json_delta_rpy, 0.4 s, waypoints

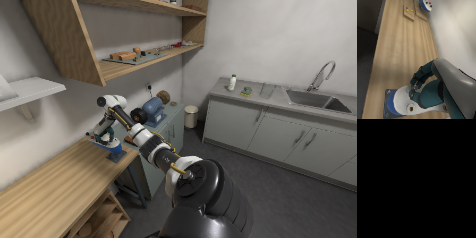R 559 -374 1034, 0 1 -100, 51 86 1, 9, tips 15 34 124, 23 60 125, 6 58 125, -10 43 55, -22 42 51. Base. Camera 29 -86 1535, 31 -74 -60, -92 -39 1

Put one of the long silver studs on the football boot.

{"arm": {"position": {"x": -0.2, "y": 0.7, "z": -6.9}, "rotation": {"roll": 0.1, "pitch": 0.0, "yaw": -3.7}, "grip": 0.00, "thumb": {"thumb_x": 1.6, "thumb_y": 12.9, "thumb_z": -4.4}, "index": {"index_x": -1.1, "index_y": -7.0, "index_z": -2.1}, "middle": {"middle_x": -0.2, "middle_y": -6.0, "middle_z": -2.8}, "ring": {"ring_x": -0.2, "ring_y": -0.6, "ring_z": 0.5}, "little": {"little_x": 0.4, "little_y": 0.0, "little_z": 0.0}}, "base": {"forward": 0.0, "left": 0.1, "turn_left": 0.0}}
